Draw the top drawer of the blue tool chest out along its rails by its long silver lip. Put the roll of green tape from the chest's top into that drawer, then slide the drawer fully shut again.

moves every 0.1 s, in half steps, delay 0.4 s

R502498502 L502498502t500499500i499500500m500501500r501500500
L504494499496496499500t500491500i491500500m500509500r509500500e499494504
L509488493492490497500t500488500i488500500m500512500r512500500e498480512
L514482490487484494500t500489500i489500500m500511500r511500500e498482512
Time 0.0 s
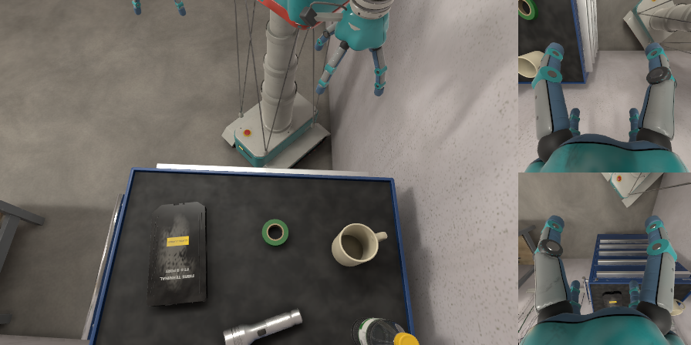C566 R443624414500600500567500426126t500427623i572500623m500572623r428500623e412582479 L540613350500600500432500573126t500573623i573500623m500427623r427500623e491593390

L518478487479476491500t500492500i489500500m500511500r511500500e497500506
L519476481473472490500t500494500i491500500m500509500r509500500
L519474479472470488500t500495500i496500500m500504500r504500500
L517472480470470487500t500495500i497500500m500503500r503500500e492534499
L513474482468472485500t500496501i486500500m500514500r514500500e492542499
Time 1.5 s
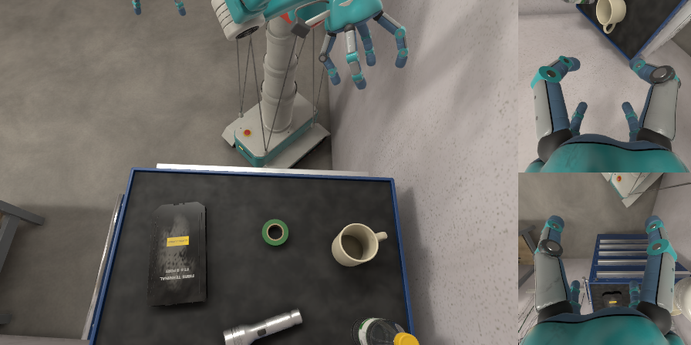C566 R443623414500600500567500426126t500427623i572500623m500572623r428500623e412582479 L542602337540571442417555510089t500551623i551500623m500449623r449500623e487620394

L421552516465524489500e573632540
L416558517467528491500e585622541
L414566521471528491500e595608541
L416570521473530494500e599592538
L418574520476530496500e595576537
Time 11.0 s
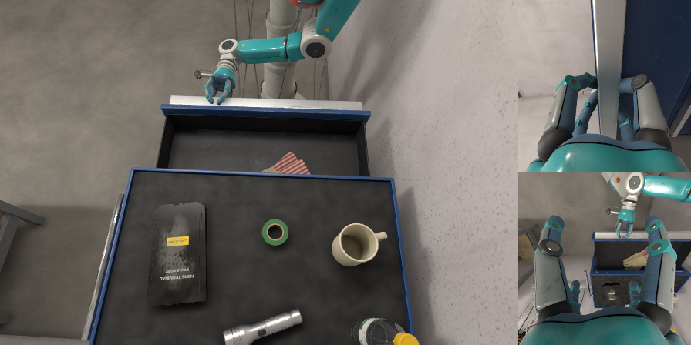C566 R443606414500600500567500426126t500427623i572500623m500572623r428500623e412581474 L463694390482495402430571509016t500514619i515500620m500485619r496500613e541673431

L497494506t500489494i483500490m500517490r510500494
L497494508t500501500i499500500m500500501r501500500
L496496510t500501500i501500500m500499500r499500500
Lt500501500i503500500m500497500r498500500
Lt500501499i503500500m500497499r498500499
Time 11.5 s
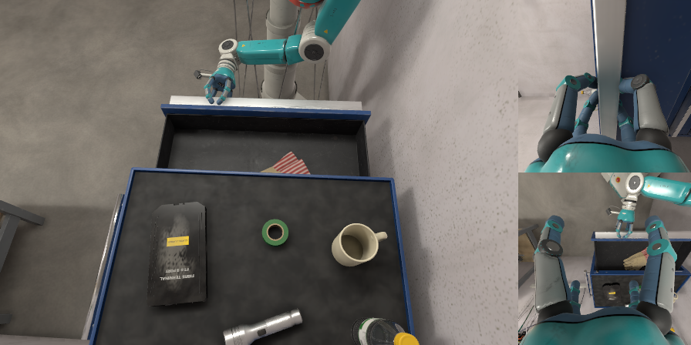C566 R443606414500600500567500426126t500427623i572500623m500572623r428500623e412581474 L463694390482495402430571509016t500515619i515500620m500485620r495500613e540673427

L497498504t500509500i511500501m500489501r487500503
Lt500522502i523500502m500476502r470500507
L502500502t500535501i529500502m500471502r457500506
Lt500534501i530500502m500470502r462500504
L504502499t500527501i528500501m500472501r467500501
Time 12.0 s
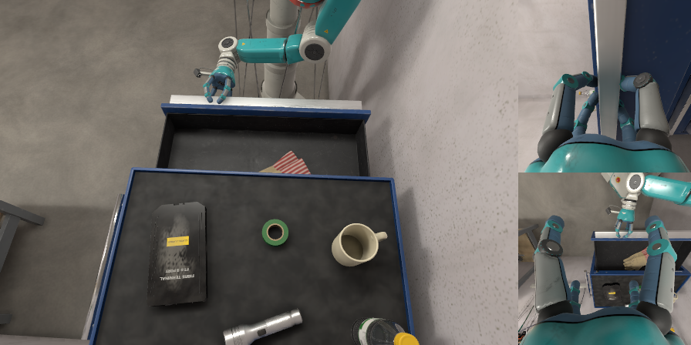C566 R443606414500600500567500426126t500427623i572500623m500572623r428500623e411581474 L463694391481499402430571513029t500521620i521500620m500480620r489500616e540673428

Lt500518501i526500500m500474500r464500498
L503504494t500509501r467500494
L503502505t500506500r476500492
L504500527498500500500r498500500
L505484547502500498500m500499500r508500504
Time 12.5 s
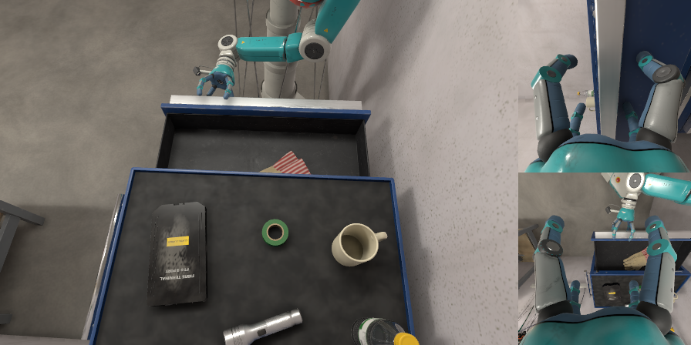C566 R443606414500600500567499426126t500427623i572500623m500572623r428500623e411581474 L462695392481501402430570514111t500564623i559500624m500441624r443500624e540673428

L508464556510500498500r511500505
L510436540519500497500
L512406514527500496500
L516390486533500495500
L524388465535498493500
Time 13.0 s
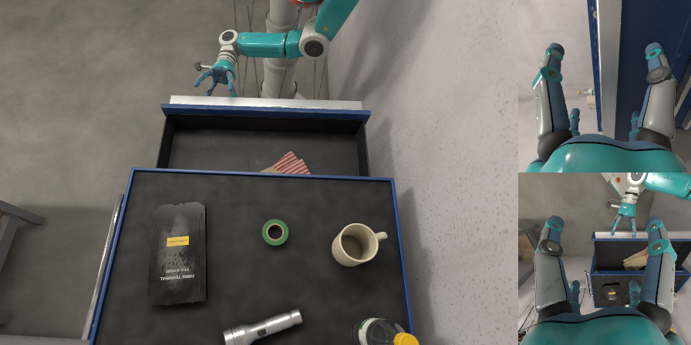C566 R443606414500600500567499426126t500427623i572500623m500572623r428500623e412581474 L463692400481504402431571516126t500573623i573500623m500427623r424500622e542673433

L529406442533498495500
L535430418529500496500
L538454401523500495500
L539472393519500497500e499502455
L539484391519500497500e498502447
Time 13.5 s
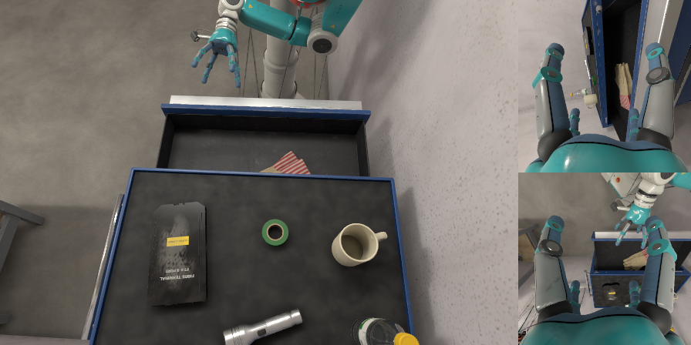C566 R443606414500600500567499426126t500427623i572500623m500572623r428500623e411581474 L469667394483534408434566536126t500573623i572500623m500427623r427500623e546674436

L539488389517498497500e496498445
L539488389516498498500e495494443
L539486389516500498500e494492436
L541486389516500498500e491488430
L541488391517500497500e491482428
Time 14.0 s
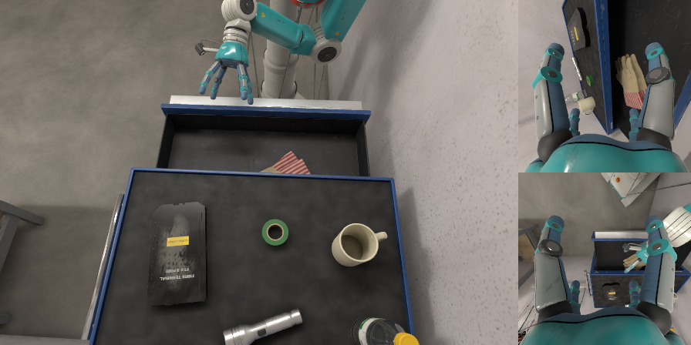C566 R443606414500600500567499426126t500427623i572500623m500572623r428500623e412581474 L479661365485552416437560549126t500573623i572500623m500427623r427500623e545674425

L539488389517500497500e492476424
L539488389518498499500e492472420
L541488389518498499500
L541488391517500497500
L539488389516500498500
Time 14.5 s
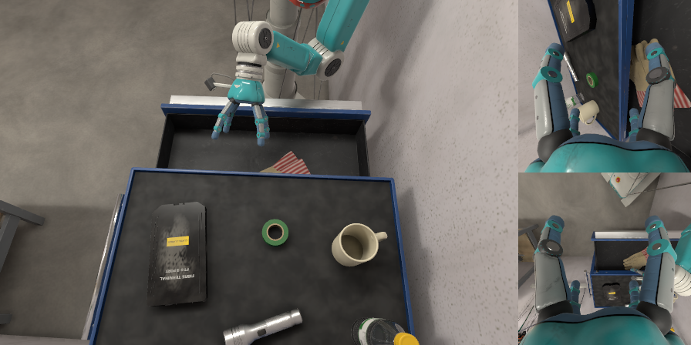C566 R443606414500600500567499426126t500427623i572500623m500572623r428500623e412581474 L489658335487565426439554558126t500573623i572500623m500427623r427500623e543670406

L539488391516500498500
L539488391516500498500
L539492393516500498500
L532508408512500498500
L521532432509500497500
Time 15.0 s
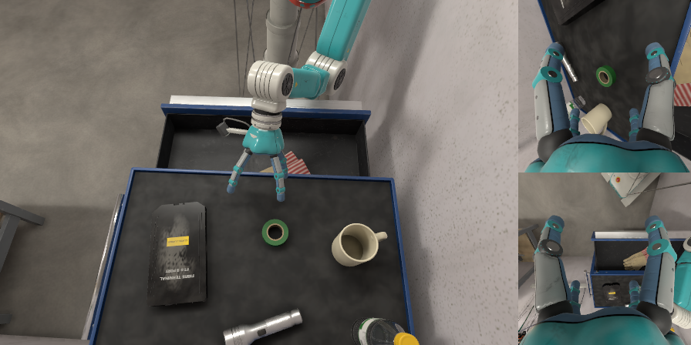C566 R443606414500600500567499426126t500427623i572500623m500572623r428500623e412581474 L498657307489576436440546565126t500573623i572500623m500427623r427500623e541662388

L510542459504500499500
L505538479
L501524492
L500510500
hold
